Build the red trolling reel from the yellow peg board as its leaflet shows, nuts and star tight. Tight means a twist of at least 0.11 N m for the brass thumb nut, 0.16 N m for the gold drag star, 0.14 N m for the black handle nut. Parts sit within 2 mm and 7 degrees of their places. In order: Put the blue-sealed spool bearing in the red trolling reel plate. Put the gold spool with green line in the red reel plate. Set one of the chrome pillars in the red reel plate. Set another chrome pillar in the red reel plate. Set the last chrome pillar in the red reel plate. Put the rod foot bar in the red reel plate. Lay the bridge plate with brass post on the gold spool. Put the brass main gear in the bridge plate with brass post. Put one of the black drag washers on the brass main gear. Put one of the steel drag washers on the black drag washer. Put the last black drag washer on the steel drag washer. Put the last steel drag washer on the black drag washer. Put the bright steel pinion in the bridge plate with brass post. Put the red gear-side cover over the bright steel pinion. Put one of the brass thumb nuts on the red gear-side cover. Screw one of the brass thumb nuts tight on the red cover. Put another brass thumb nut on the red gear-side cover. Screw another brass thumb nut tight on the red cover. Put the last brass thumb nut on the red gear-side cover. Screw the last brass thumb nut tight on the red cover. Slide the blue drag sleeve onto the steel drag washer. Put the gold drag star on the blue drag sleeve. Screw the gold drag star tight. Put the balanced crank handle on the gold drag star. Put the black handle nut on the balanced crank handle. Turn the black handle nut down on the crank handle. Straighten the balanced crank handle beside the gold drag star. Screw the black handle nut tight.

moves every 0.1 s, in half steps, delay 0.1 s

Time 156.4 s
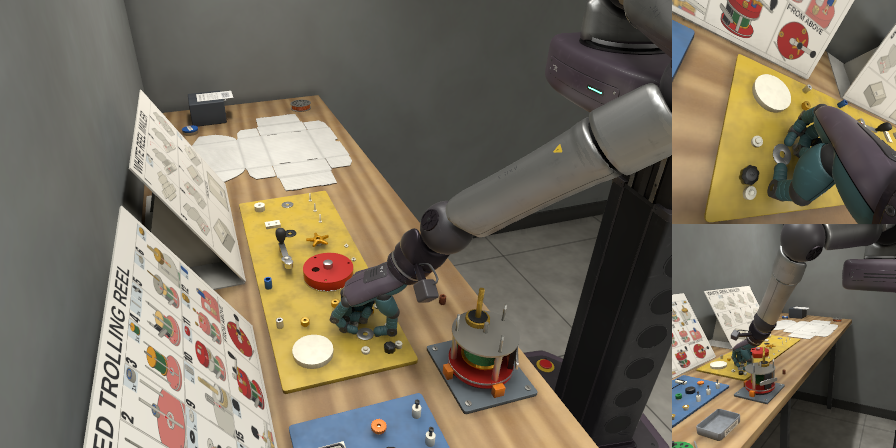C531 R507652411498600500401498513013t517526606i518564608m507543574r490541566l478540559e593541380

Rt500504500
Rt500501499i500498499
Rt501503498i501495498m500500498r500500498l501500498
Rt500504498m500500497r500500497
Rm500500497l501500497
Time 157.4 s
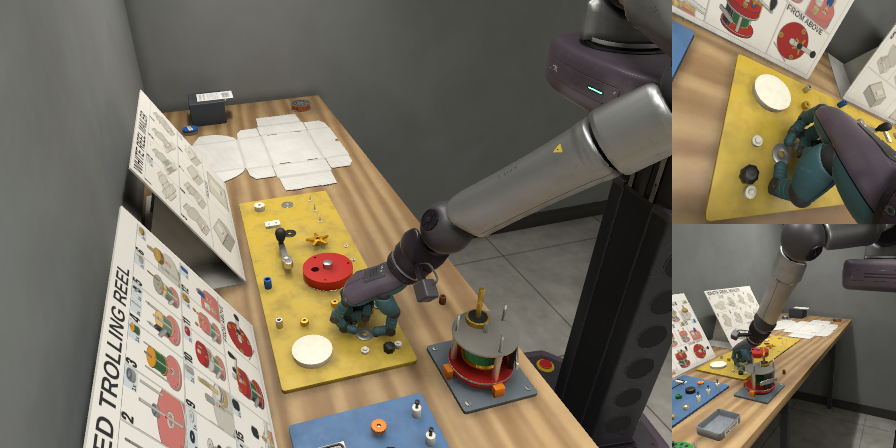C531 R507652411498600500401498513012t517527607i518565608m507543567r490540560l479540554e593541380

Rm500500497r500501497l500501498
R502494503
R502486503
R504466502m500501498r499501499l500501498
R506446499500502500500
R520418495500506500500e512416488
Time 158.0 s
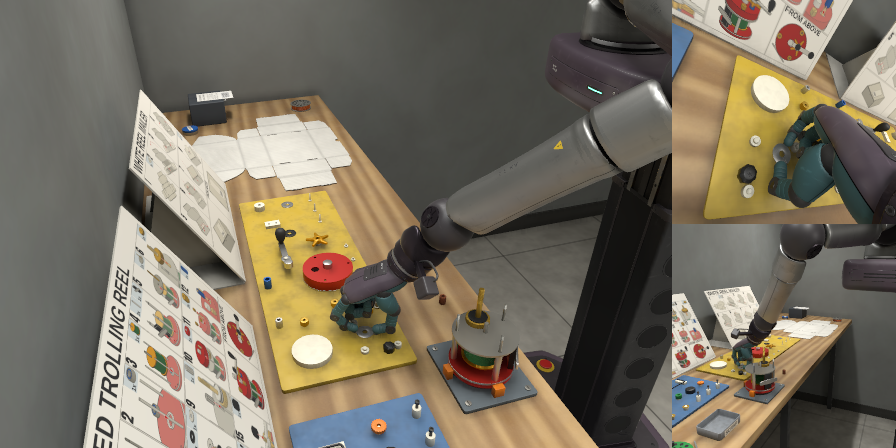C531 R507650411498600500401498513012t517527607i518565608m507544564r490542557l478541552e593539379

R538398489499510498500
R564390483497516499500t500502498r500501500
R585394475497520499500i501495498m500500501l501500501
R605406470497526499500r500500501
R613412467497528499500i501494497
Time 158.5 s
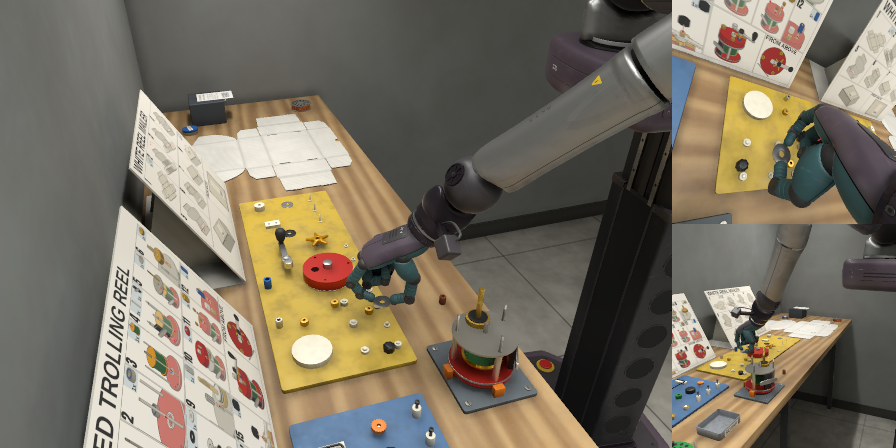C531 R516631408498600499402498521012t518527607i518565608m507544563r490543557l478542551e599517377

R618418464495530499500t499503498r500500499
R618424464495530499500m500500499
R613446467496530500500l500500499
R602474472497526499500
R572508480499518498500
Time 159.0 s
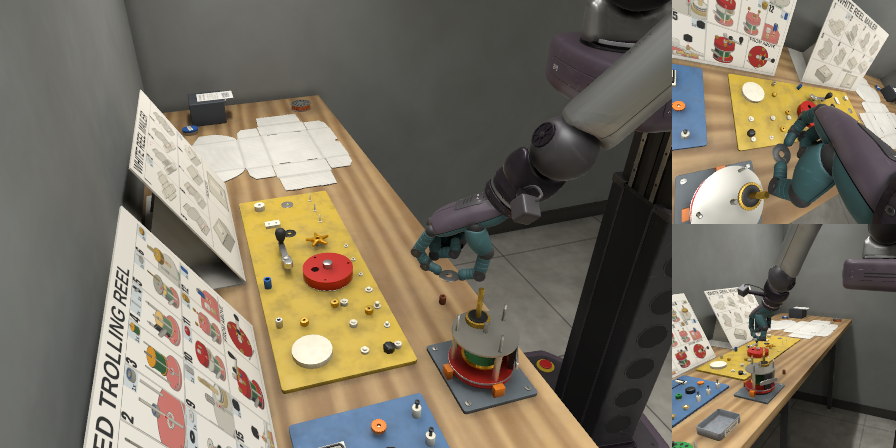C531 R539614401498600496409499541012t517527607i518565608m507544563r490542556l479542552e617492382

R538528489499510498500
R512528497t499501499i501495498m500500501l500500501
R503518501t499500499i501496498m500500502r500500502l500499502
Rm500500503r500499503
Rm500500503l501499502
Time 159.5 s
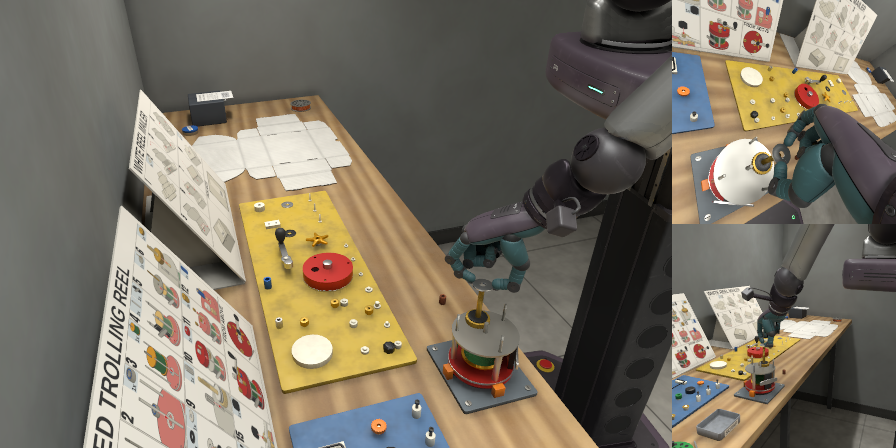C531 R548617398498600496412500548013t517527607i518564608m507544564r490542557l478542552e624493382

Rr500499502l501499502
hold
hold
R498500501
R498502501
R498504501
